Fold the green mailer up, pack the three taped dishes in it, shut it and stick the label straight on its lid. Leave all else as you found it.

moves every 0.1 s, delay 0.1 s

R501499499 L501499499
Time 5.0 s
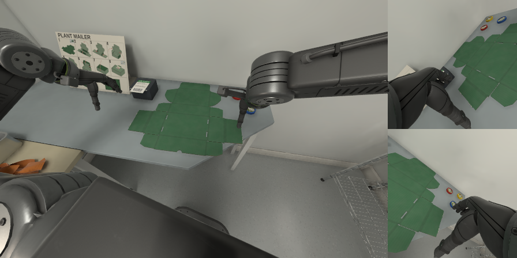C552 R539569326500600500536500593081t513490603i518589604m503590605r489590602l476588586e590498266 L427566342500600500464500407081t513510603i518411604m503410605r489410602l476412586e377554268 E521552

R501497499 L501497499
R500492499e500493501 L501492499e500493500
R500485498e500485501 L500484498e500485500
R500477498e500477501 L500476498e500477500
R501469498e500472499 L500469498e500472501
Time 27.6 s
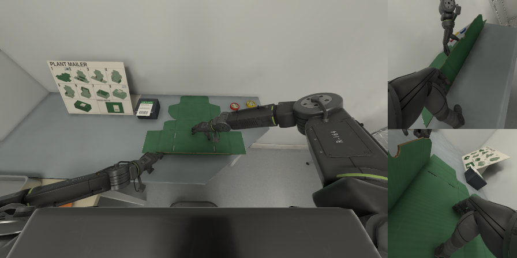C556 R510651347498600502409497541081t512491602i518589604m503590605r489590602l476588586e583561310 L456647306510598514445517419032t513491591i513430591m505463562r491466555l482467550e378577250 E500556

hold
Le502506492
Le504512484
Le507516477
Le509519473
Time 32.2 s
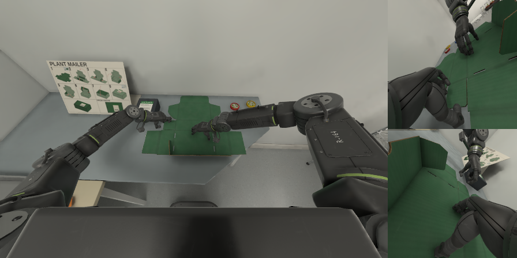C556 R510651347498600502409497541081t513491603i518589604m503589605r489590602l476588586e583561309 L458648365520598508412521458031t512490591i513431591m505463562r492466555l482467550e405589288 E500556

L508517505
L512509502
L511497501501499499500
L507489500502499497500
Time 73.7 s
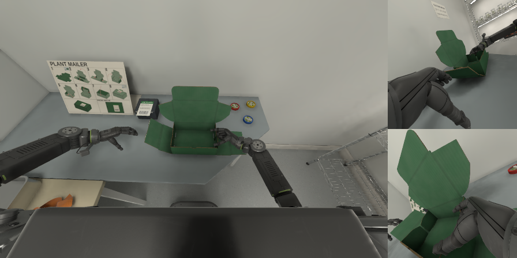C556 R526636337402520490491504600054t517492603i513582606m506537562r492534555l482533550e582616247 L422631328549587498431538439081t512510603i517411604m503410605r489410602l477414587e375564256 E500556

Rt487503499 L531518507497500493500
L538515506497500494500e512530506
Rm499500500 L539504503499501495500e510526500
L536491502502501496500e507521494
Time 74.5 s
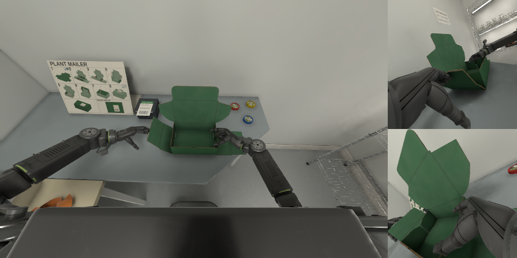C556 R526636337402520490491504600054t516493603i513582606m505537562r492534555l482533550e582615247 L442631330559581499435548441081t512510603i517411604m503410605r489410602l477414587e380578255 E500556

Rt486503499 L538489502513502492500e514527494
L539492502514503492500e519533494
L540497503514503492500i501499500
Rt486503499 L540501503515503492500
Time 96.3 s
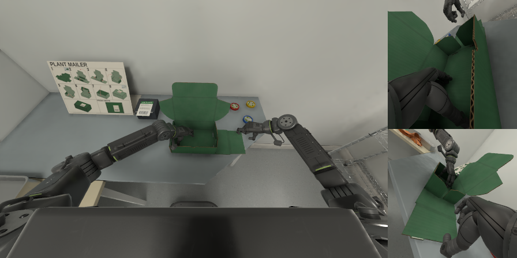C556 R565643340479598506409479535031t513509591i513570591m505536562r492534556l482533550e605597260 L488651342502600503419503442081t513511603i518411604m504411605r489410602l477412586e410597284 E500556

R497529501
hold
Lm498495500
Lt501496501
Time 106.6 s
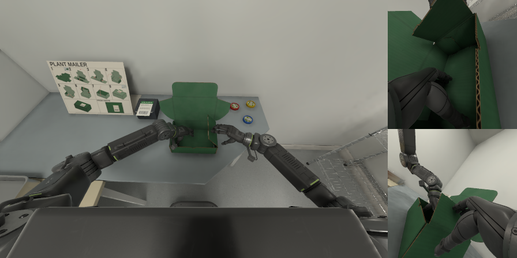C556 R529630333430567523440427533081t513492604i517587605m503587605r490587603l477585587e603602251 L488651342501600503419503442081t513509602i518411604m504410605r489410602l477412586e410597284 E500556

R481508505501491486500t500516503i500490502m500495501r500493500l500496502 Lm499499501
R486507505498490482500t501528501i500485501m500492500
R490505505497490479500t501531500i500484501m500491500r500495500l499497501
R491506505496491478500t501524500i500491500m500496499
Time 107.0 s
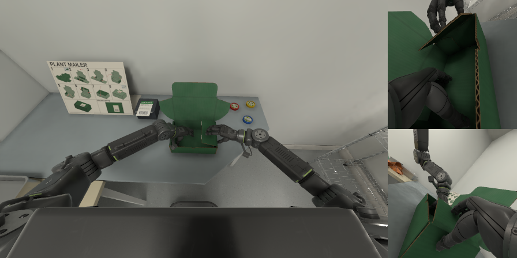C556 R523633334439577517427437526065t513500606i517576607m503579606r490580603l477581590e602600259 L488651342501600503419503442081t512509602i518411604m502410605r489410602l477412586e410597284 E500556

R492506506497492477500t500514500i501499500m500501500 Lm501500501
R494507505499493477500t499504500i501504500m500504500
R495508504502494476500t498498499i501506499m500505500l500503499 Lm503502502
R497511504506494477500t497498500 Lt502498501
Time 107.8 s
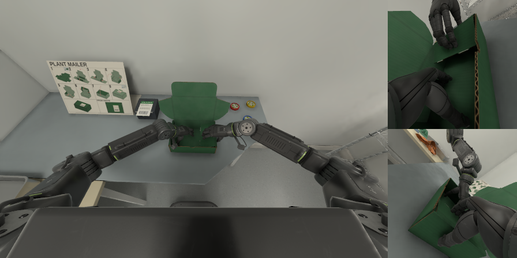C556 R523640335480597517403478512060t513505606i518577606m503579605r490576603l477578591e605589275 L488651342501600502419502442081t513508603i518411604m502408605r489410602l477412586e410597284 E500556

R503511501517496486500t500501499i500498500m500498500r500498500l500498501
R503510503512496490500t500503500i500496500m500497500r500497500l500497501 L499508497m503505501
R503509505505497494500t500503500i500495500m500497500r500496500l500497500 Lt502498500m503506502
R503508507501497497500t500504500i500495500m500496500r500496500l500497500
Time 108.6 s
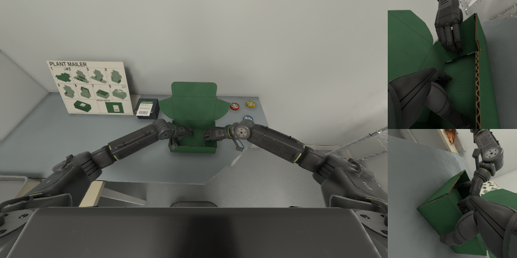C556 R525645339494595530400493502048t513512604i518573605m503573605r490569603l477570592e603589278 L488651342501600502419502441081t513508603i518411604m503408605r489410602l477412586e410597284 E500556

R505507508497497499500t500504500i499492500m500495500r500495500l500496500 Lm503509502
R505505505t500504500i500492500m500496500r500496500l500496500
R505503503t500504500i500493500m500496500r500496500l500496500 Lm503509502
R505501501500500501500t500506499i500492499m500496499r500496500l500496500 Lm503510502
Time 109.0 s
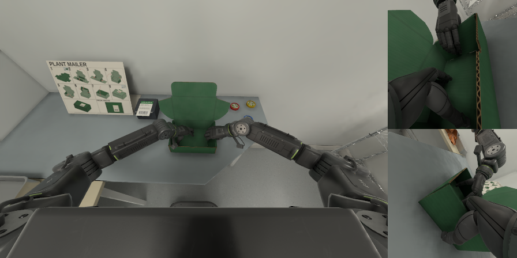C556 R527647340494596528400494499040t513516604i518568605m503568605r490565603l477566592e602589279 L488651342501600502419502441081t513509603i518411604m503408605r489410602l477412586e410597283 E500556

R505500500500500502500t500507499i500492499m500495499r500496500l500497500
R505500500t500507498i500491499m500495499r500497499l500497500 Lt502498500
R505500500500501502500t500507499i499490499m500495500l500497500 Lm501509502
Rt500507499i499490499m500495500r500497499l500497500
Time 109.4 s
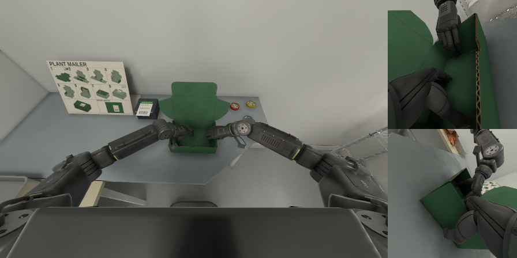C556 R528647341492596528400492499027t513525603i518565605m503564605r490562602l477561592e603589278 L489651342501600502419502442081t513508603i518411604m505410605r489410602l477412586e410597283 E500556

Rt500506499i499489499r500498500 Lt501498501
Rt500506498i500487498m500494499l500497500 Lm500510503
Rt501507498i500486498m500492499r500497499l500497500
R503501500500500500500t501508497i499485497m500492498 Lt501498500m499510502
Rt501509497i499485497r500497499
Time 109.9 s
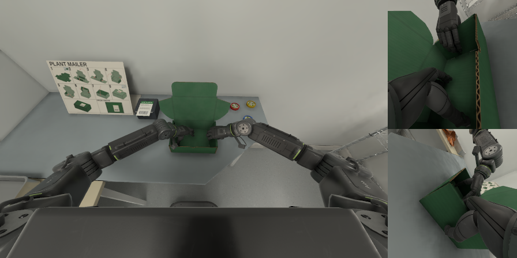C556 R528647341491596528400491500022t513528602i518563606m503563606r490561602l477558592e603589278 L489651342501600502419502442081t514508603i518411604m505410605r489410602l477412586e411597284 E500556

Rt501510497i499485497m500492498
Rt501511496
Rt501512496i500484497
R503502500t501513495i500483496l500498500 Lm499511502
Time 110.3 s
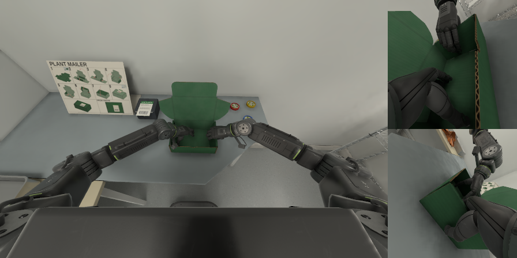C556 R528647341491596528400491499021t513529602i518563606m503562605r490561602l476557592e603589278 L489651342501600502419502442081t513508603i518411604m504409605r489410602l477412586e411597284 E500556

R502503500t502514495m501491498r500497500
R504503500t502515494i499482495
R505502500t502516493m500491497
R507502500t502517493i499481495r500496499l501499500
R509501500t502518492m500490497 Lm499512502
R510501500t502518492i499480495r500495499l501498499
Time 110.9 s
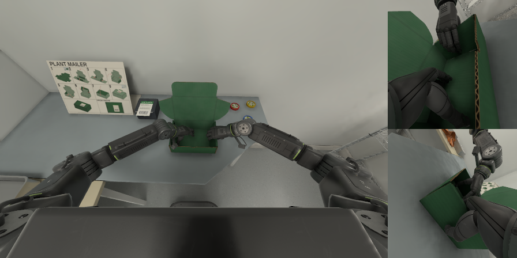C556 R528647341491596528400491499020t513530602i518563606m503562605r489560602l476557592e603589278 L489651342502600502418502442081t513508603i518411604m504409605r489410602l477412586e411597284 E500556

R510501500t501512495i499486497m501493498r500497499l500498500
R506501500t500502500i500497500m500499500r500499500l500499500
R502502500t500496501i500502500m500502500r500501500l500501500
R498503500t500495501i500503500m500503500r500502500l500501500 Lm498512502
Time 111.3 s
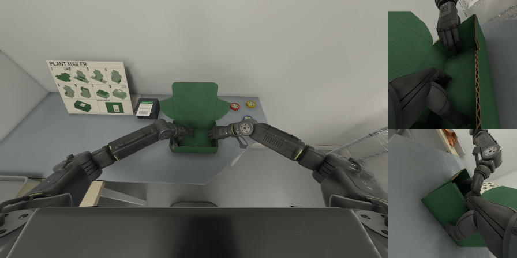C556 R530647341491596528400491499017t513532602i518562606m503562605r489560602l476558592e604589278 L489651342501600502418502442081t514507603i518411604m504411605r489410602l477412586e411597284 E500556

R495503500t500495501i500503500m500502500r500503500l500502500 Lt499499501
Rt500496500i500503500m500503500r500503500l500502500 Lm499511502
Rt500491501i500504500m500504500r500504500l500507500 Lt499498500
Rt500489502i500501500m500502500l500508500
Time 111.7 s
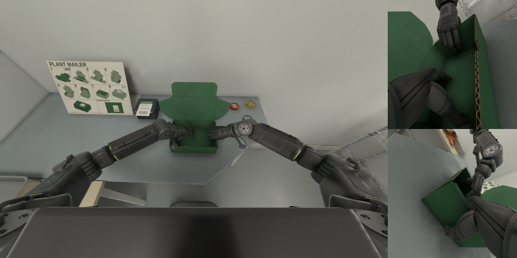C556 R528648341491596528400491500026t513527602i518566606m503565605r489564602l476560592e602589278 L489651342502600502418502442081t514508603i518411604m503412605r489410602l477412586e410597284 E500556

Rt500490502i500499500m500499500 Lm499509502
Rt500496501i500499500m500499500r500499500l501501500
Rt500504501i500495500m500495500r500495500l501496500
Rt500504500i500494500m500495500
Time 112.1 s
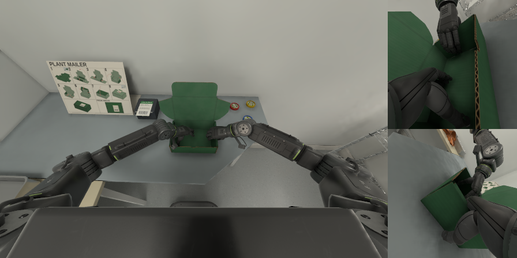C556 R528648341491596528400491500036t513517604i518566606m503565605r489565602l477567592e602589278 L489651342502600502418503442081t514508603i518411604m503411605r489410602l477412586e410597284 E500556

Rt500504500i500494500m500495500r500495500 Lm499509502
Rt500504500i500493500m500495500r500495500l500497500
Ri500493500m500495500r500495500l500497500
Rt499504500i500498499m500495500r500495500l500497500 Lt498498501
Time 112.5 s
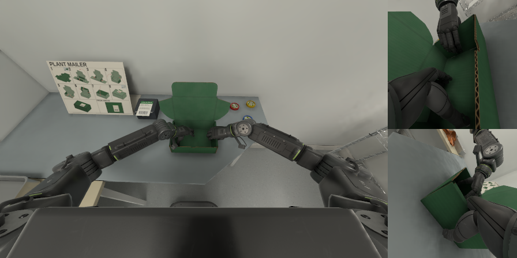C556 R528648341491596528400491500026t513522605i518560606m503560605r489559602l477563592e602589278 L489651342502600502418503442081t514508603i518411604m503411605r489410602l477412586e410597284 E500556

Rt499504500m500500499r500495500l500496500
Rt500504500i500500499m500501500r501500500l500496500 Lt498498500
Rt500504500l500496500 Lt498498500
Rt500505500l500495500 Lm500508502
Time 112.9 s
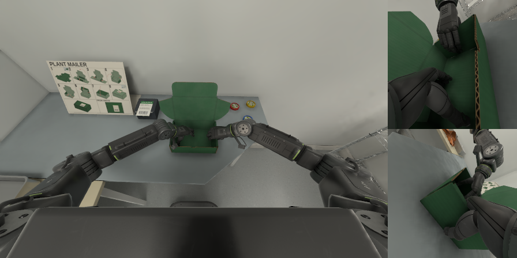C556 R528648341491596528400491500020t512526605i518559605m503558605r489556603l477558592e602589278 L489651342502600502419502442081t514507603i518411604m503411605r489410602l477412586e410597284 E500556

Rt501508497i500495499m500497499r500498499l500498500
Rt502520492i500488497m500493498r500496499
Rt504530484i499481494m501490496r500494498l500499499
Rt504530483m501490496l500498499
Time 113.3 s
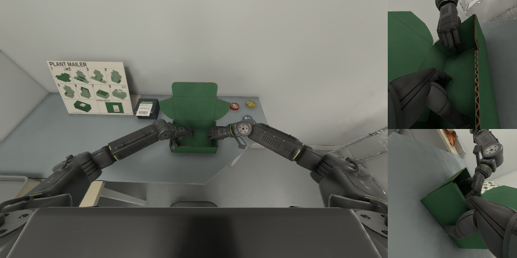C556 R528648341491596528400491500017t513529604i518558605m503558605r490557602l477555592e602589278 L489651342502600502419503442081t514508603i518411604m504411605r489410602l477412586e410597284 E500556

Rt504530484i499482494l500497499 Lt497498500m499508502
Rm500493498l500499500
hold
Rt504529484i500487495l500499500 Lm499507502
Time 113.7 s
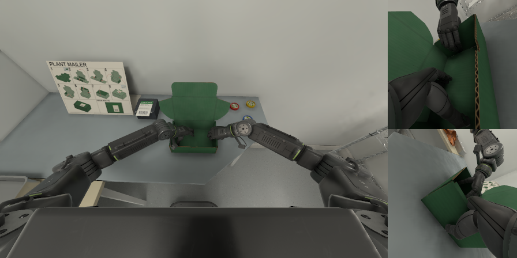C556 R528648341492596528400492500009t513532603i517553604m504554604r490554601l477553591e602589278 L489651342502600502419503442081t514508603i518411604m503411605r489410602l477412586e410597284 E500556

hold
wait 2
R498498500
R499498500r500498500
R501498500m500496498
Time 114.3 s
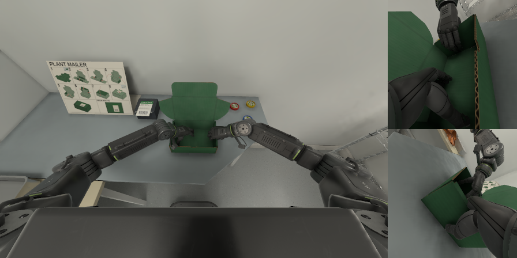C556 R528648341492596528400492500008t513532603i517552604m504553604r490553601l477553591e602589278 L489651342502600502419503442081t514508603i518411604m503411605r489410602l477412586e410597284 E500556

R502497500
R503497499r500497499
R504497499t504529484i500486495m500494498r500496499l500499500 Lm499507502
R505497499t503522490i500490497m500495499r500497499
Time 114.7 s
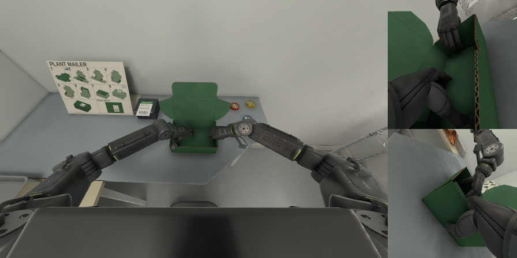C556 R529648341493596527400492500006t513534603i517552604m503553604r489553601l477553591e603589278 L489651341502600502419503442081t514507603i518411604m504410605r489410602l477412586e410597283 E500556

R502497500t501507497i500496499m500498499r500499500
R499499500t500498500i499501500m500501500r500501500l500501500
R497500500t500498500i499501499m500502499r500502500 Lt496498501
R495501500t500498500i499502500m500502500r500502500l500502500 Lt496498500
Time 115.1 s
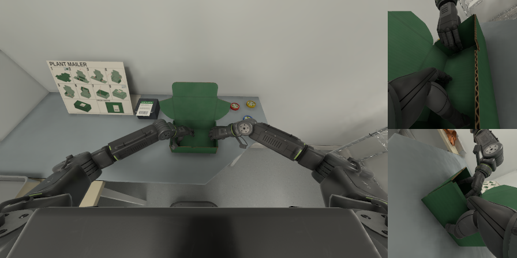C556 R529648341492596528400492500010t513532603i517553604m503554604r489554602l477554591e603589278 L489651341502600502419503442081t514507603i518411604m503410605r489410602l477412586e410597284 E500556

Rt500498500i500503500m500503500r500503500l500503500 Lt496498500m499507501
Rt500496500i500504500m500504500r500504500l500505500 L497509499
Ri500501500m500502500r500502500
Rt500497501i501500501m500499501r500498501l500497500
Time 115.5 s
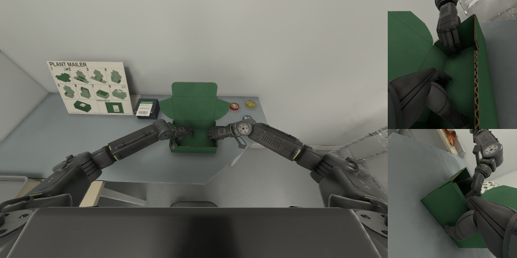C556 R528648341492596528400491500017t513528604i517557604m503558604r489557602l477558591e602589278 L489651342501600502419502442081t513507602i518411604m503411605r489410602l477412586e410597284 E500556

Rt500497501i501499501m500497501r500496501
Ri500498501m500497501r500496500l500495500 Lm500506502
Ri500496500m500496500r500494500l500496500
R499500500i500495500m500495500r500494500l500496500
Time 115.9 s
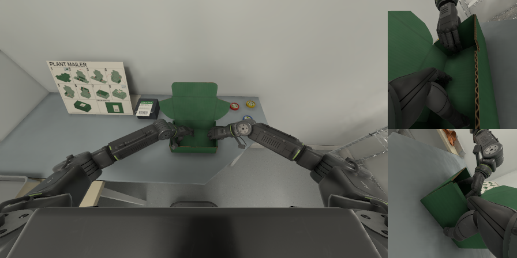C556 R528648341491596528400491500017t513525604i518555605m503554605r489553602l477553592e602589278 L489651342501600502419502442081t513507603i518411604m503411605r489410602l477412586e410597284 E500556

Ri500495500m500495500r500495500l500496500
Ri500495500m500495500r500494500l500496500
Ri500495500m500495500r500496500l500496500 Lm499506503
Ri500495500m500495500r500499499l500495500 Lt497498501
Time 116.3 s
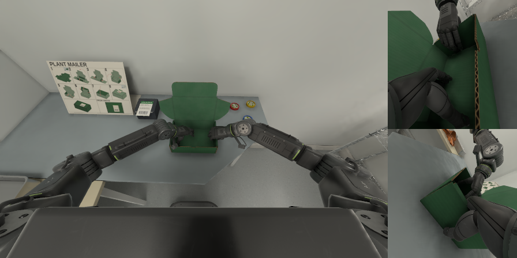C556 R528648341491596528400491500012t513525605i518549605m503549605r489548603l477549592e602589278 L489651342501600502419502442081t513507603i518411604m503410605r489410602l477412586e410597284 E500556

Ri500495500m500499500l500498500
Rt500505499i500498499m500499499r501498499
Rt501516495i499493496m500496497l500499500 Lt497499500
Rt503527489i499487493m501493496r501497499l500498499
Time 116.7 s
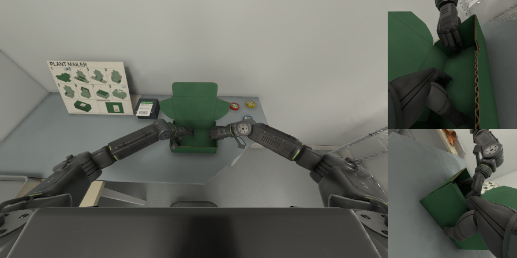C556 R528648341491596528400491500008t513526604i518547606m503547605r489547602l477547592e602589278 L489651342502600502419503442081t513507603i518411604m503411606r489410602l477412586e410597284 E500556

Rt504532484i499482491m501490495r501495498l501497499
Rr500495498l501497499 Lm499506501
hold
hold
R500503500502501501500r501495498
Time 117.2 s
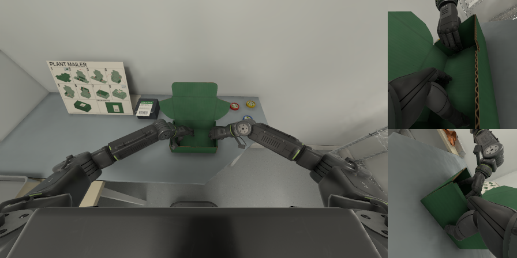C556 R528648341492596528400491499004t513530604i516546604m504546605r489546602l477547592e602589278 L489651342501600502419502442081t513507603i518411604m503411605r489410602l477412586e410597284 E500556

R500507500504501501500r501494498
R500511499505501500500 Lm499505502
R501514499505501500500t503523490i501487494m500493497r501496498
R501514499504501500500t501508497i501496498m500498499r500499499l501499500
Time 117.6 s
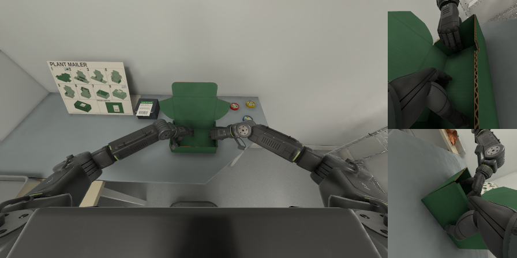C556 R528649342491594532400491499004t512529604i516545604m503546605r489546602l476547592e602590278 L489651342501600502419502442081t512507603i518411604m503410605r489410602l477412586e410597285 E500556

Rt500499500i499501500m500501500r500501500l500501500 Lt498499500m500506501
Ri499502500m500502500r500501500l500501500
Rt501499500i499502500m500502500r500502500l500502500 Lt499499500
Rt501499500i499503500m500503500r500503500l501503500 Lm500506502
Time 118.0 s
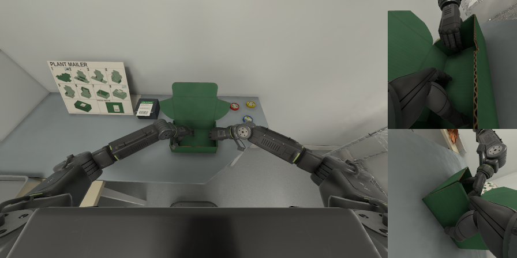C556 R528650341492594533400491500008t512526604i516547604m503548605r489547602l476548592e603590277 L489651342501600502419502442081t513506603i518411604m503410605r489410602l477412586e411597285 E500556

Rt501496500i499506500m500507500r500508500l501507500
Rt501489500i500512500m500512500r500512500l499513500
Rt500487501i501513501m500513501l500511500 Lm500507502
Rt500492501i502510501r500509500l501509500
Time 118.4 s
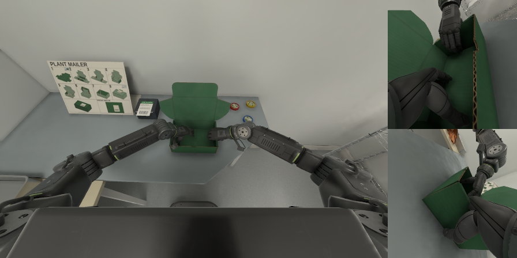C556 R528650341492594533400491500029t513517604i516558605m503559605r489558602l476560592e603590277 L489651342501600502419502442081t513506603i518411604m503410605r489410602l477412586e411597285 E500556

Rr500506500l501506499
Ri501502500m500502500
Rt500501500
Rl500501500
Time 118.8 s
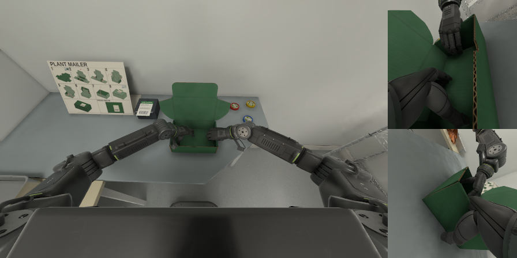C556 R528650341492594533400491500037t513514605i517563605m503564605r489564602l477565591e603590277 L489651342501600502419502442081t513506603i518411604m503410605r489410602l477412586e411597285 E500556

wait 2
Lm500508502
hold
R502509500t500498500i500503500m500502500r500502500l500502500
R502502500t500493500i500507500m500507500r500507500l500507500
R502494500
R501486500
R501477500t500499500m500501500r500501500
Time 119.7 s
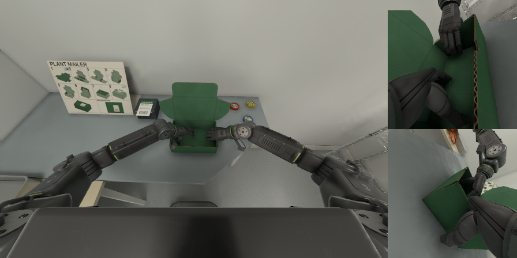C556 R528649341492594533400492500048t513509605i517570605m503570605r489570602l477572592e603590277 L489651342501600502419502442081t513507603i518411604m504410605r489410602l477412586e410597284 E500556

R500464500t500494500i500506500m500506500r500505500l500504500e512483502
R500454499t500489500i500511500m500511500r500511500l500508498
R503450499499501501500t500484499i500514500m500515500r500513500l500510496
R507452498498503501500t500486498i500513499m500514500r500512500l500509496
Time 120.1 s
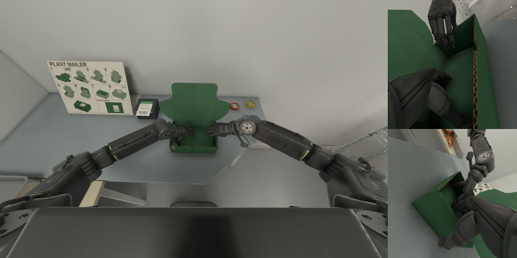C556 R529635341491594534400491500070t513498605i517581605m503581606r489581602l477580590e607584277 L489651342501600502419502442081t513507603i518411604m504411605r489410602l477412586e410597284 E500556

R518461496495508503500l500506497
R529472495493513504500r500506500l500506497
R538481493491517506500i500501500
R543487492490519506500l500502499 Lm499506502
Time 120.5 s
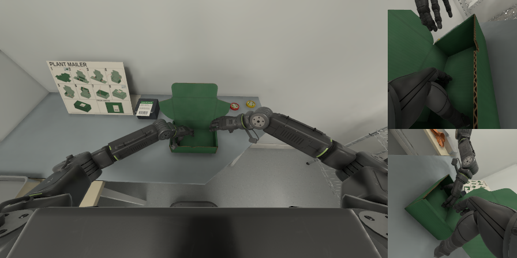C556 R536625339491595529402487513081t513490603i518589604m503589606r489590602l477587586e614578273 L489651342501600502419502442081t513507603i518411604m504411605r489410602l477412586e410597284 E500556

R546490492489520506500
R547491492489521507500
R548491492489521507500
R548491491489521507500
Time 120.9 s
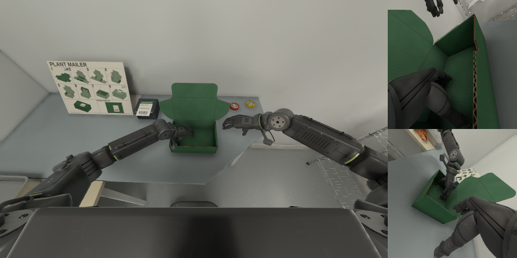C556 R549622337490597521407483533081t513490603i517588605m503589606r489591602l477588586e619572266 L489651342501600502419502442081t513507603i518411604m503411605r489410602l477412586e410597284 E500556

R548492492489521506500
R546492492489520506500
R533494495492515504500
R518497497
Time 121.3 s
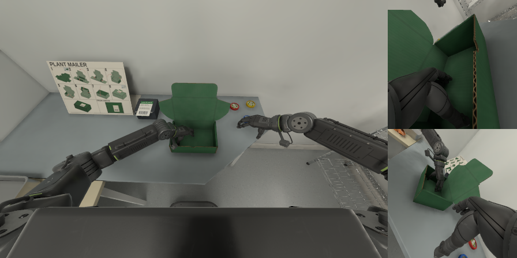C556 R564619334486598512418482555081t513490603i517588605m503589606r489591602l477588586e625562257 L489651342501600502419502442081t513507603i518411604m503411605r489410602l477412586e410597284 E500556

hold
hold
R499500500500500500500
R499500500 Lm500505502
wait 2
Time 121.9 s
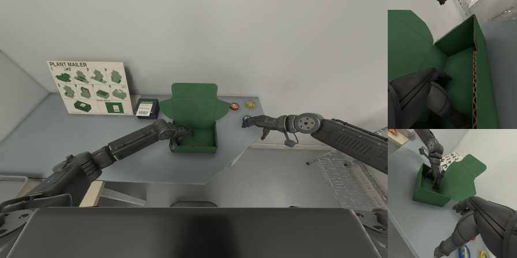C556 R567619333486598510421482559081t513490603i517588605m503589606r489591602l477588586e626559254 L489651342501600502419502442081t513507603i518411604m503411605r489410602l477412586e410597284 E500556

hold
L497499498
Rt500508502i500497501m500497500r500497500l500498501 L497487497
Ri500495501m500495500r500494500l500497502 L497468496
Rt500507501 L498450495t500503501m500503500
Ri500498500m500496500r500496500 L494442494500500500500t501504501m500497499
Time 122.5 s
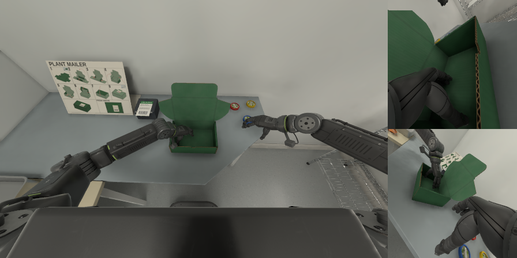C556 R567619333486598510421482559079t513495604i517585606m503587606r489587603l477586587e626559253 L488648340501600501419501442080t512506603i518411604m503415607r489410602l477412586e409596283 E500556

Ri500501499m500496500r500496500l500497502 L487443494t501504500m500495498
Ri500503499 L473454495501501498500
L458466496502501497500
L444477497502501496500
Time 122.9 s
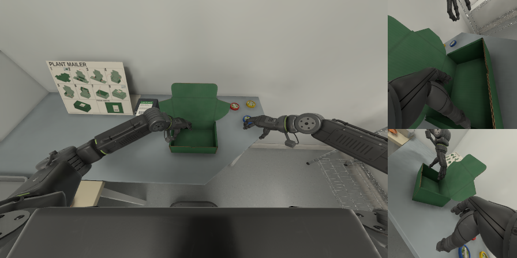C556 R567619332486598510421482559070t513498605i517579607m503582605r489582602l477583588e626559253 L485630339501600501419502442081t512510603i518411604m503411605r489410602l477412586e403590284 E500556

Rt500502500i500507498 L435484496502501496500
Rt500508501i500504499m500498500 L430488496503502496500e454463465
Rt500499500i501503499m500499500 L428490496503502495500
Ri501501499 L427490497503501495500
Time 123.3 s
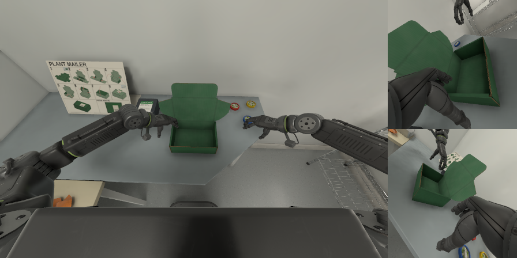C556 R567619332486598510421482559068t513500605i517581607m503581606r489581603l477582589e627559253 L466624338505600504418507443081t512510603i518411604m503410605r489409602l477412586e389581275 E500556

Ri500502499m500501500 L427491497503501495500
L427491497503501496500
Ri500503498 L429491497504501496500
Ri500503498 L438492498503501496500
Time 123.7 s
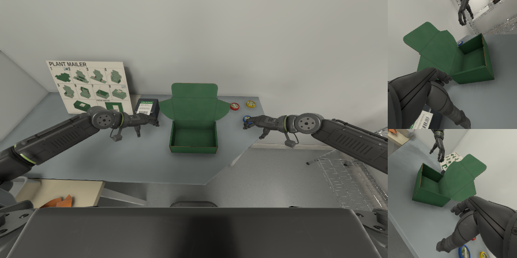C556 R568619333486598510421482559070t513498605i517579607m503581606r489581603l477582589e627559253 L441621338511599508417514445081t512510603i518411604m503410605r489410602l477412586e376566261 E500556

Rt500506501i500505499m500499500l500501499 L451493498503501497500
Rt500514501i500501500m500497500 L469495499
Rt501520501i500497501m500495500l500502499
Rt501515500l500499501
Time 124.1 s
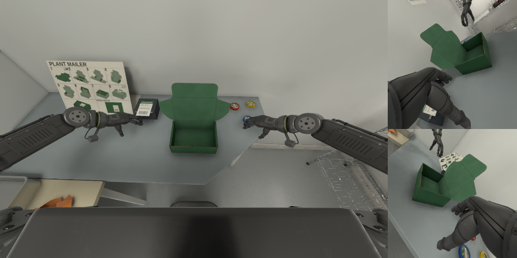C556 R568619333486598510421482559065t513503605i517581607m503580605r489581603l477583588e627559253 L427619338515598510417518446081t512510603i518411604m503410605r489410602l477412586e374561256 E500556

Rt500488499i500501499m500503500l501497502
Rl500498501
hold
Ri500502499
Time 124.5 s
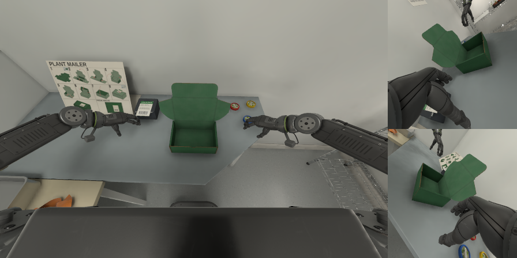C556 R568619333486598510421482559067t513501605i517580606m503581606r489581603l477581589e627559253 L425619338515598510417518447081t512510603i518411604m503410605r489410602l477412586e373561256 E500556

hold
R500499498
R501499497
hold
hold
